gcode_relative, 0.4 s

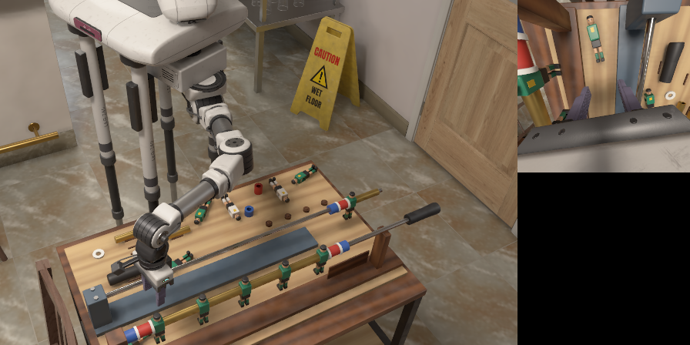R 609 -551 163, -1 -8 -100, -99 14 0, 49. Base. Camera 1338 -1047 1371, -47 57 -68, 75 66 4

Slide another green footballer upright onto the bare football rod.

G91 G1 X-11.9 Y-56.5 Z-29.1 A0.8 B0.2 C0.3 S49.1
